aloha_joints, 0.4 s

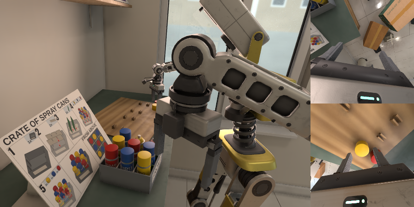R joints 102 103 -116 105 -96 78 -18, 284 -519 70, 0 0 -100, 36 -93 0, 63. L joints 120 74 -96 100 -78 111 -118, 386 395 309, 0 0 -100, -57 82 0, 110. Torso joints 468. Base. Camera 496 709 566, -15 -91 -38, -99 14 6
[2.093, 1.287, -1.676, 1.741, -1.353, 1.934, -2.054, 1.00, 1.783, 1.799, -2.016, 1.839, -1.683, 1.356, -0.306, 0.57, 0.468, 0.000, 0.000, 0.000]

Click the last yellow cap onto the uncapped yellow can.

[2.093, 1.287, -1.676, 1.741, -1.353, 1.934, -2.054, 1.00, 1.746, 1.774, -2.065, 1.819, -1.690, 1.269, -0.297, 0.57, 0.468, 0.000, 0.000, 0.000]
